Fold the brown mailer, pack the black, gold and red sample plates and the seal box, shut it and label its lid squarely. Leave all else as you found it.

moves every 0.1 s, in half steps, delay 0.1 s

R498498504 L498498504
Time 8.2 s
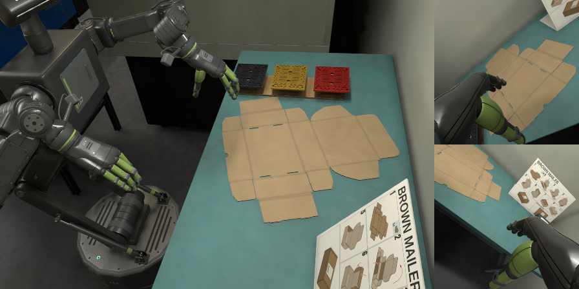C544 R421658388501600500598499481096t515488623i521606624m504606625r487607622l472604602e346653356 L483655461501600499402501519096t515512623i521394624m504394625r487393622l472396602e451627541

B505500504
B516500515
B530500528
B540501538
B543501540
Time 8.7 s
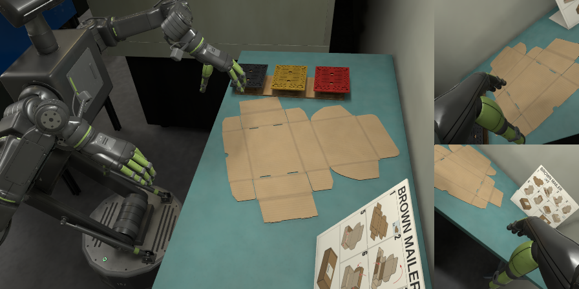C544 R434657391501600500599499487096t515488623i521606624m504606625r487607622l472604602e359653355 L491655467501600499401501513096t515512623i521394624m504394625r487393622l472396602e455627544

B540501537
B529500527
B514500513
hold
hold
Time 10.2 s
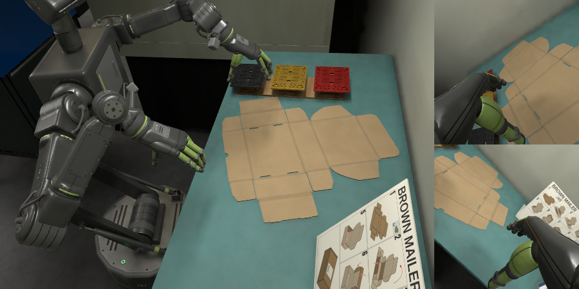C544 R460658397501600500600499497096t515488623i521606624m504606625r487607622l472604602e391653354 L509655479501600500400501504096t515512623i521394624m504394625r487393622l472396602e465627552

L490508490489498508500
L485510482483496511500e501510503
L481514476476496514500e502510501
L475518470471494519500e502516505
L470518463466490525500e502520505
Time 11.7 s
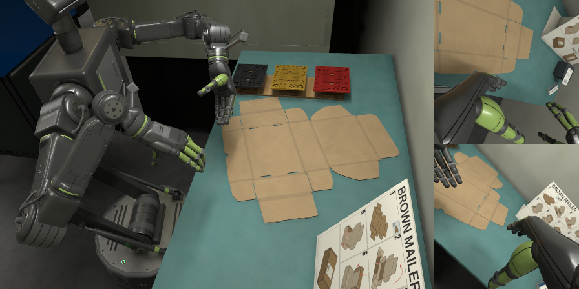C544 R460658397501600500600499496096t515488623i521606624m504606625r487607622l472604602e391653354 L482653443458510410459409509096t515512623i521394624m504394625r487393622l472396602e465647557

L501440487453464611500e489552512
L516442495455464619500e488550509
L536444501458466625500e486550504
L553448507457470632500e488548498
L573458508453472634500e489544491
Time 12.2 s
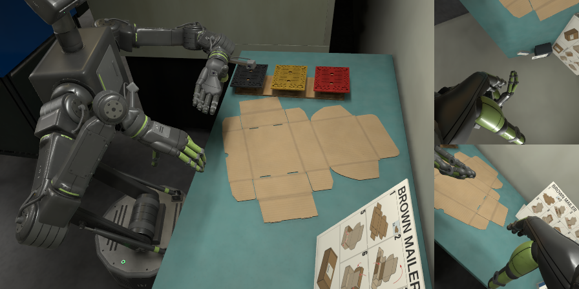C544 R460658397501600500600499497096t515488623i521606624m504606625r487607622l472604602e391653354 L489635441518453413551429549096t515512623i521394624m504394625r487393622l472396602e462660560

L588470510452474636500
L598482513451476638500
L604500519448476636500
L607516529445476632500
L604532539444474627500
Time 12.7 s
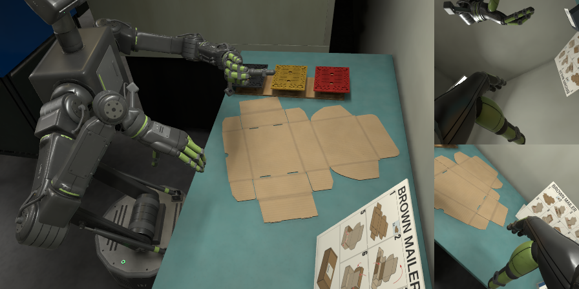C544 R460658397501600500600499496096t515488623i521606624m504606625r487607622l472604602e391653354 L518633445581490442556544570096t515512623i521394624m504394625r487393622l472396602e460669556

L598546550444470622500
L587562557445470616500e495518484
L571574557448468611500e496514486
L552586554453468606500e496512486
L530590549458470600500e495512488
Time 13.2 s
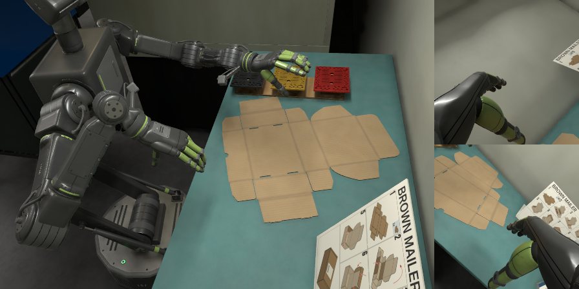C544 R460658397500600500600500497096t515488623i521606624m504606625r487607622l472604602e391653354 L541652459569554452457584534096t515512623i521394624m504394625r487393622l472396602e459674551

L513590546466470591500e496510491
L498584545480470578500
L489570549497474564500
L483558555510478551500
L481546563520484538500
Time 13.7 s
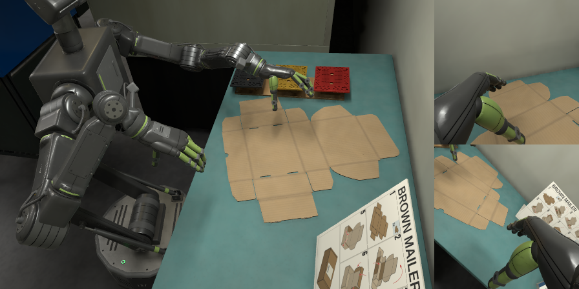C544 R460658397501600500600499497096t515488623i521606624m504606625r487607622l472604602e391653354 L541676472529582452406534500096t515512623i521394624m504394625r487393622l472396602e458676550

L481534567527488529500e502492508
L482526570533490523500e504490505
L479520566532492520500e505488507
L480512562532494517500e504488509
L480508557528496515500e503490506
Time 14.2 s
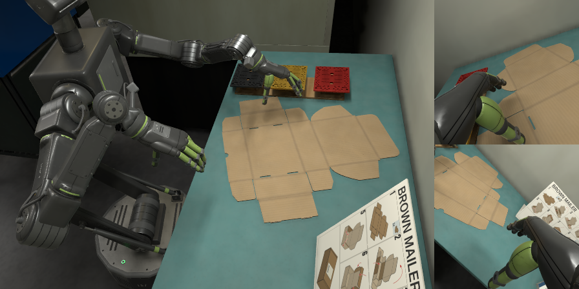C544 R460658397500600500600500497096t515488623i521606624m504606625r487607622l472604602e391653354 L535686490511597477401510494096t515512623i521394624m504394625r487393622l472396602e459674553

L481506551524498515500e503490506
L480504544520498513500e503490506
L482502536517498511500e503492504
L486500529511498509500e502496501
L488498521508498507500
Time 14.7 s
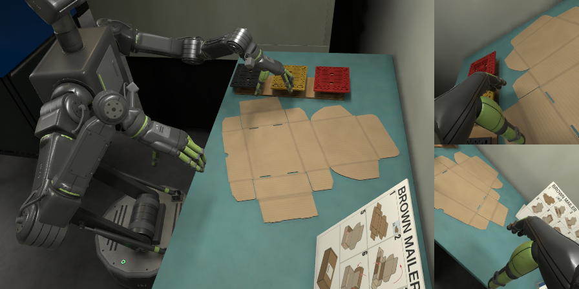C544 R460658397501600500600499497096t515488623i521606624m504606625r487607622l472604602e391653354 L530688503499600496400499493096t515512623i521394624m504394625r487393622l472396602e459672555

L492498514506498506500
L495498509504500502500
hold
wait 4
L496496503
hold
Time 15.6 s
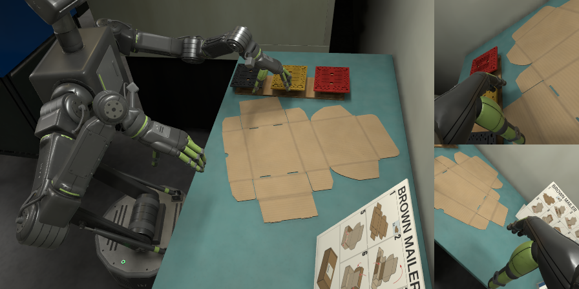C544 R460658397501600500600499497096t515488623i521606624m504606625r487607622l472604602e391653354 L529688505497600500400497492096t515512623i521394624m504394625r487393622l472396602e459672556

L498496504
hold
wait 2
R500498504
R501498510505500498500
R505498516513502498500
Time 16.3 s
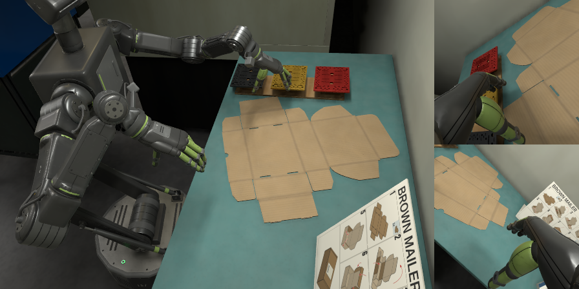C544 R460658398500600501600500496096t515488623i521606624m504606625r487607622l472604602e391653354 L529687506497600500400497492096t515512623i521394624m504394625r487393622l472396602e459671556

R509500525519502499500e500502500
R511502534523504499500e496500498
R514502542530506499500e497502501
R516500550539506499500e501510503
R517496555545508502500e502510501
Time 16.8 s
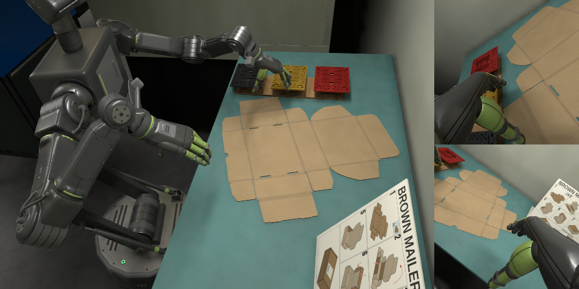C544 R464659407502597523600500493096t515488623i521606624m504606625r487607622l472604602e391654354 L529687506497600500400497492096t515512623i521394624m504394625r487393622l472396602e459671556

R520492559551510503500e502512501
R521486562559514505500e501512503
R519482565566516509500e500516504
R522474564570518514500e501516503
R525468557575520516500e501516503
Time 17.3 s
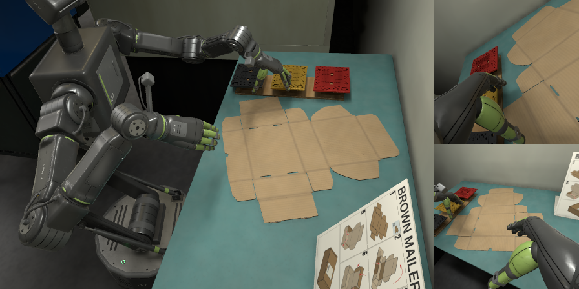C544 R469655425502571570598512484096t515488623i521606624m504606625r487607622l472604602e391656354 L529687506497600500400497492096t515512623i521394624m504394625r487393622l472396602e459671556

R529462550583522523500e499518502
R531456540587522528500e498516504
R536452527592524532500e498514504
R543452510596528537500e497520505
R549456490599528541500e497522505
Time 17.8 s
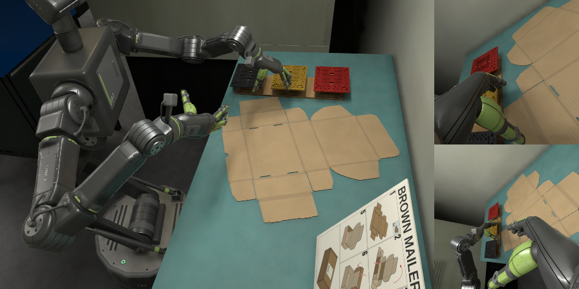C544 R479641436512500599586549489096t515488623i521606624m504606625r487607622l472604602e391659355 L529687506497600500400497492096t515512623i521394624m504394625r487393622l472396602e459671556

R553460470604528544500e497516505
R558472450606528545500e497518505
R562482429609528542500e499520506
R564496412610530540500e502524508
R566510393612532537500
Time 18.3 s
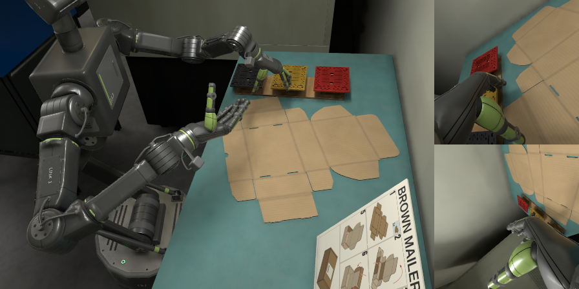C544 R497631420550430551563570535096t515488623i521606624m504606625r487607622l472604602e391665357 L529687506497600500400497492096t515512623i521394624m504394625r487393622l472396602e459671556

R565524378612536530500
R564542368610540524500
R562558367607544520500
R562574379603548520500
R565588403599548523500
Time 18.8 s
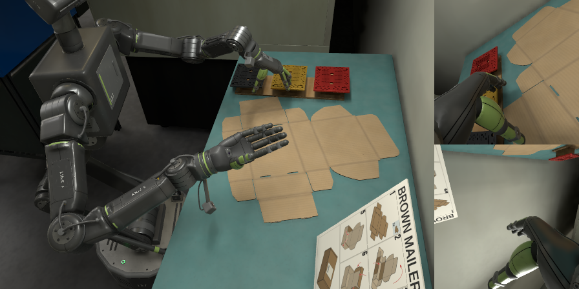C544 R516643381567443453570527566096t515488623i521606624m504606625r487607622l472604602e396675362 L529687506497600500400497492096t515512623i521394624m504394625r487393622l472396602e459671556

R564596437593542526500
R563594473586534531500e591520550
R556588501583528532500e592504548
R547576522581524531500e588494548
R539564533580520528500e580486546
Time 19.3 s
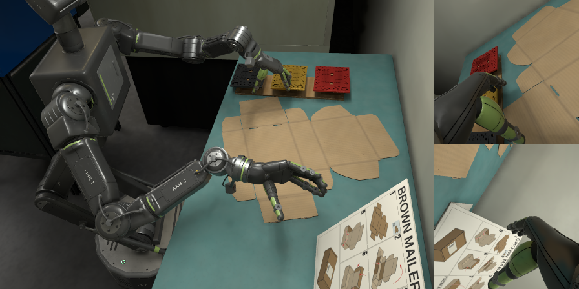C544 R531674368546520414588500547096t515488623i521606624m504606625r487607622l472604602e418684375 L529687506497600500400497492096t515512623i521394624m504394625r487393622l472396602e459671556

R531550540578520525500e571480541
R521538546576520524500e562476537
R514526549573520522500e555472533
R510514551567520519500e545472530
R506506551561518518500e542472528
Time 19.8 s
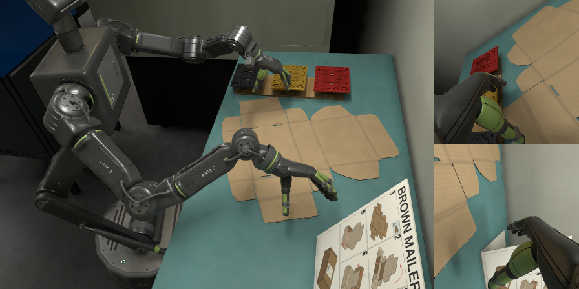C544 R537689381520581445596494526096t515488623i521606624m504606625r487607622l472604602e436678385 L529687506497600500400497492096t515512623i521394624m504394625r487393622l472396602e459671556

R502498549555516517500e535472524
R501494548549514515500e530474521
R498490545542512514500e526478519
R498488537534508512500e521482516
R499486531525506509500e516484513
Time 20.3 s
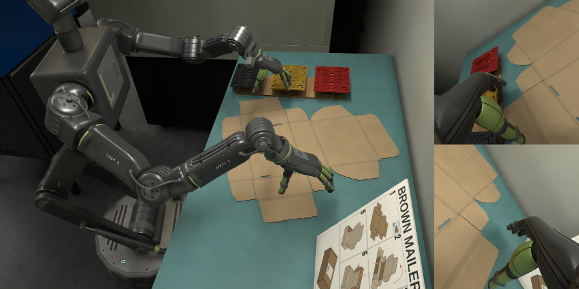C544 R538689395501599487599500511096t515488623i521606624m504606625r487607622l472604602e444672391 L529687506497600500400497492096t515512623i521394624m504394625r487393622l472396602e459671556

R498490524517504507500e511486509
R496492516511502504500
hold
hold
hold
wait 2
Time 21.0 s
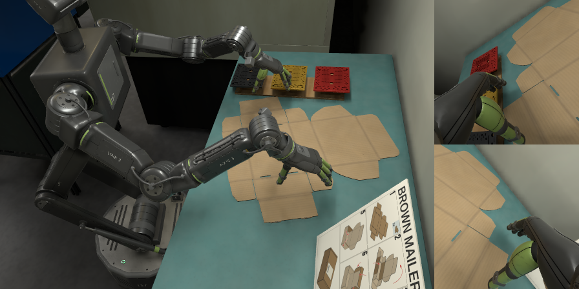C544 R537688400497600500600503508096t515488623i521606624m504606625r487607622l472604602e446669393 L529687506497600500400497492096t515512623i521394624m504394625r487393622l472396602e459671556

R496496503
R496494503
hold
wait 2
R496510503500502500500 L498510495521500503500
R495522504 L499520490544500504500
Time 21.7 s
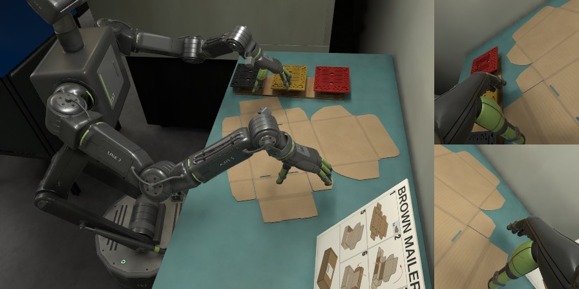C544 R537687400497600500600503508096t515488623i521606624m504606625r487607622l472604602e446669393 L529687506497600500400497492096t515512623i521394624m504394625r487393622l472396602e459671556

R495528502 L499524486555502503500
R495528502 L500526488554502502500
R495534502 L500534491544500504500
R495544504 L500544496533500502500
R497550505 L497550501518502501500
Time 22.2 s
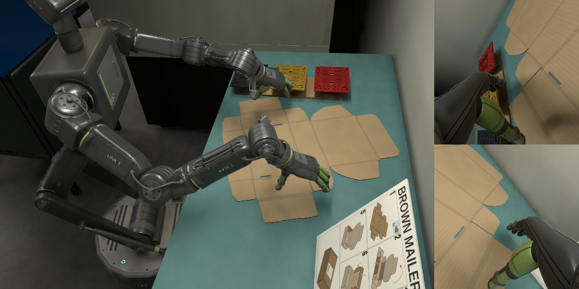C544 R536695400497600500600503508096t515488623i521606624m504606625r487607622l472604602e444674393 L529695504493590542401496491096t515512623i521394624m504394625r487393622l472396602e463666542

R498550504 L496552503
R496540503 L496542503
R496528503 L497528501
L497514501
R496506503
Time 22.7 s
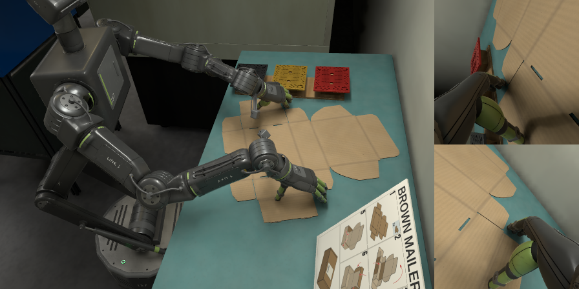C544 R536707401497600500600503507096t515488623i521606624m504606625r487607622l472604602e441679393 L529706504493587550400497491096t515512623i520394624m504394625r487393622l472396602e461671539

R499504502
Li502501501
R497504501 L497504501
R486504497501502503500 L489504496i503501501
R472504489500504504500 L482502488499502502500
R461502472500506504500 L480502475499506502500i504502501
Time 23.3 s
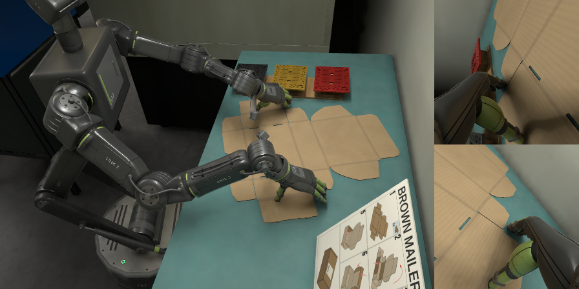C544 R535708401498600500600502507096t515488623i521606624m504609625r487607622l472604602e440680393 L529707504494587550400498491096t515512623i519393624m504394625r487393622l472396602e461671539

R454502459501508503500m499495502 L480502462500508504500
R453504453501508503500 L482502454500508504500i504504502
R454504454500510504500m499495502 L486502451499510502500e502490471
R454504454500510504500m499494501 L487502454499510502500i504505502e504484477
R453504456500510504500 L486502456498510504500e506482473
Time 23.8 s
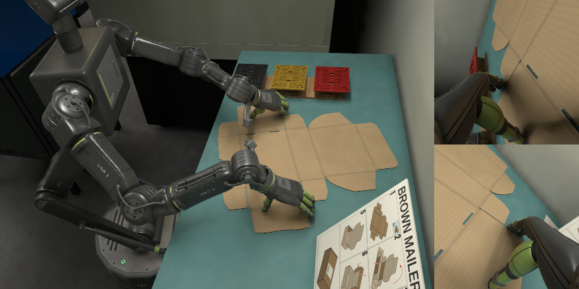C544 R525707391498600500600502500096t515488623i521606624m504609625r487607622l472604602e431683385 L525707494497586550400498497096t515512623i520393624m504394625r487393622l472396602e461671534

R453504456500510504500m499494501 L484502455498510504500i505504502e506480473
R453506456500510504500 L483502456498510504500e505478478
R450504463500508504500m499495501 L479502463495510504500e505480491
R444504474502508505500 L473502474493510505500e505486507
R441506486502508505500m499494501 L467504486487508507500e503500524
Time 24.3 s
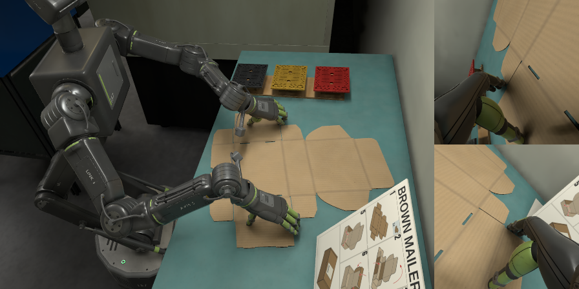C544 R513707379498600500600502492096t515488623i521606624m504607625r487607622l472604602e419684376 L522706483501587549400498505096t515512623i521395625m504394625r487393622l472396602e462666529

R436506497500506504500m500494501 L458504497483508506500
R433506502500506504500 L454502504480506507500
R432504504502506505500 L453502506480506507500
R435504503502506505500 L456502505482506508500
R435506503502506505500 L456502505482506508500
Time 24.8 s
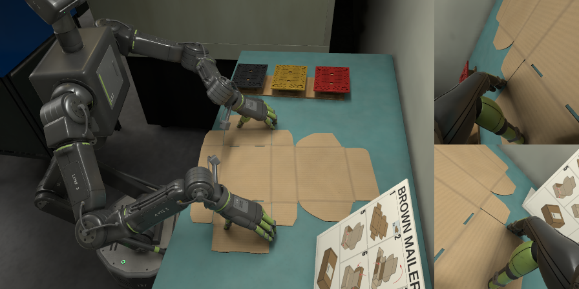C544 R498707378499600500599501486096t515488623i521606624m504607625r487607622l472604602e404686370 L512707480502593536401498512096t515512623i523395624m504394625r487393622l472396602e462669539

R435506503502506505500 L456502505482506508500i501502501
R432504504502506505500m500494502 L456504505483506506500
R432504504502506505500 L454504504483506506500i500502501
R432506504502506505500 L454502504480506507500
R434506504502506505500 L456502505480506507500i499503501e486518538
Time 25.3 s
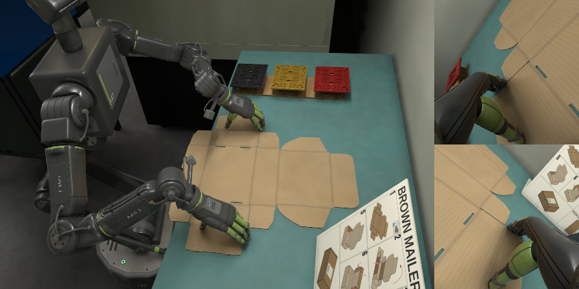C544 R481707378499600500598501481096t515488623i521606624m504607625r487607622l472604602e388685366 L501707481501598519402497518096t515512623i523394624m504392625r487393622l472396602e459675549

R434506504502506505500 L457502508483506506500m501502501
R435506503502506505500 L456504505483506506500m501503501
R437504502501506507500 L459504505483506506500i499500500m501504501
R458504502m500493501 L472504505490504506500i499499499m501506501
R483506502502502505500 Li499498499
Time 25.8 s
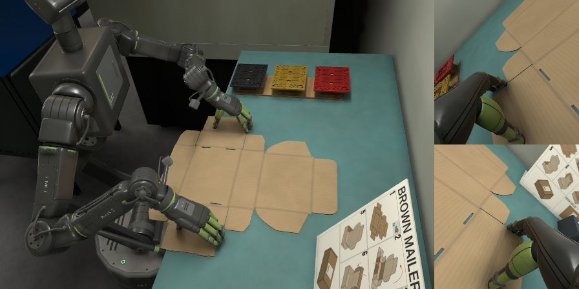C544 R465707379499600500597501476096t515488623i521606624m504607626r487607622l472604602e373687368 L491707481499600502403498524096t515512623i522397625m504390625r487393622l472396602e454680559

Lm500507501
L497504501500500504500i500496499
R499500502 L497498501i500495498m500507502
R510472499m500495501 L502470496500502504500
R524444493501498503500 L505442487499504502500i500497499m500506502
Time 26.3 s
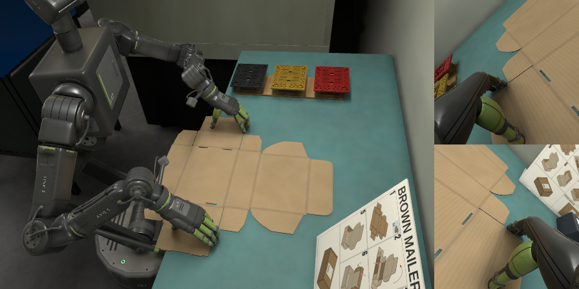C544 R463707378498600500597502476096t515488623i521606624m504605625r487607622l472604602e372687369 L489707481498600501403498524096t515512623i521397625m504393625r487393622l472396602e454681559

R534448489500490496500m500502500 L485448464497510496500i500497499m500499500
R536474485500484491500m500505499 L461472442495516493500m500496499
R533492482501482487500m500505499 L446488429493520492500
R533496482501480487500 L441494424494522490500m500497499e504504452
R536498481501478487500 L440498423494522490500e503502449
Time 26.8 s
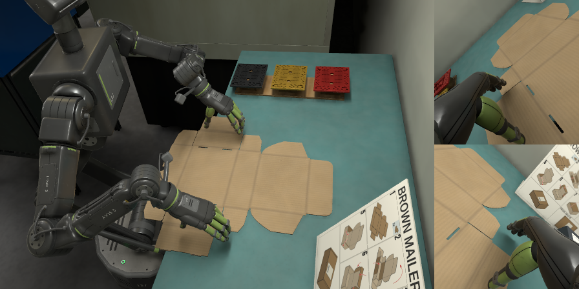C544 R472698375503600501599498485096t515488623i521606624m504605625r487607622l472604602e379682365 L483697469501600498406502535096t515512623i521394624m504395626r487393622l472396602e457678550

R536500481499478486500 L440498423492522489500
R535502483500480484500 L440498423492522489500
R535500483502480485500 L440498423493524492500
R536500481501480487500 L440498423493524492500e503486445
R536500481499480486500 L442496422492522489500e516456447
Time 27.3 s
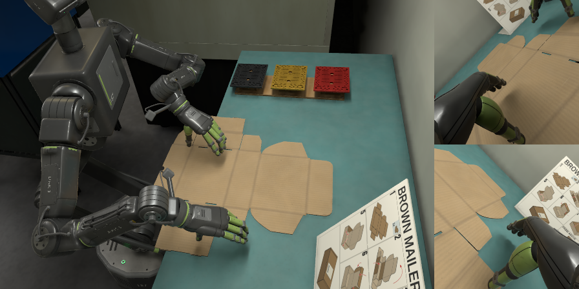C544 R483699369515599504599485506096t515488623i521606624m504606625r487607622l472604602e382683365 L468698447510599491417513554096t515512623i521394624m504393625r487393622l472396602e457679536

R536500481499480486500 L442496422492522489500e518442446
R536500481501480487500 L441498424491522491500e505460441
R536500481502480485500 L440500426493522492500e491486438
R534500484501480487500 L443498430493522492500
R520498493500488491500 L464496457495514493500
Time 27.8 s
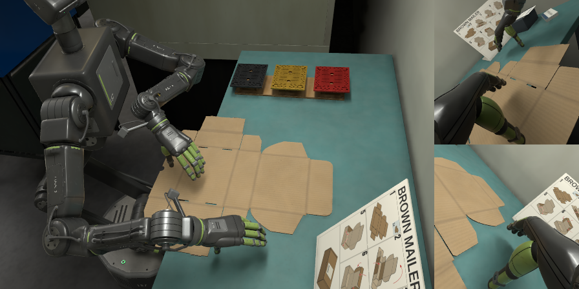C544 R493700363526596508593473525096t515488623i521606624m504606625r487607622l472604602e389683365 L453698424516597482431524569096t515512623i521394624m504393625r487393622l472396602e458670520

R505496498
R498496504498500499500
R498496504
hold
hold
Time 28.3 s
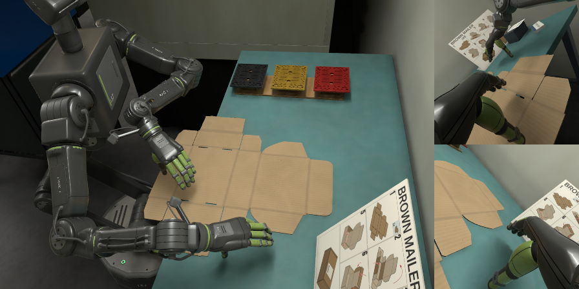C544 R496700362529595509590469530096t515488623i521606624m504606625r487607622l472604602e392683366 L448697419518596479437528572096t515512623i521394624m504393625r487393622l472396602e457670516

R497498501
R497498501
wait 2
Rt505503501i500502499m500501500
Rt533524502i501509496m500508499r500503499
Rt556554489i503525486m500522495r499512496l498504497
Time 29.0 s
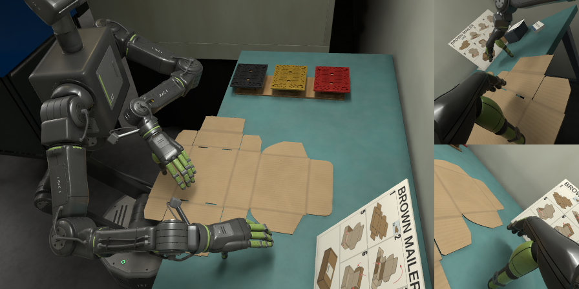C544 R496700362529595509590469530096t516488623i521606624m504606625r487607622l472604602e392683366 L448698419518596479436528572096t515512623i521394624m504393625r487393622l472396602e457670516

Rt552580469i505535476m500535486r497524488l494507495
Rt515587454i505528477m500531484r496527484l491513489
Rt486564462i503514486r497519487l491515486
Rm500510491r498510492l494511489
Rt485513493m500507493r499508491
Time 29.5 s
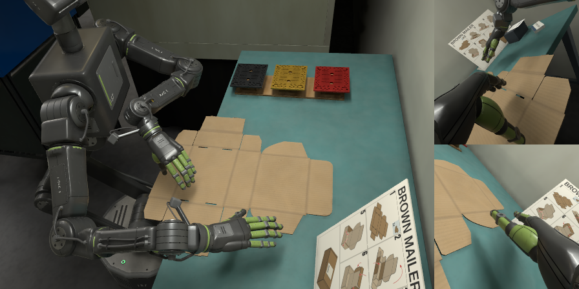C544 R496700362529595510590469530037t571591582i526640602m504646609r484636606l464615595e392683366 L448698419518596479436528572096t515512623i521394624m504393625r487393622l472396602e457670516

Rt492505498m500506494r499506493l498504496
R499510502t496502499l498505494 L497506501
R499530502 L497520501
R496546503 L499530502
R496548503 L501532503
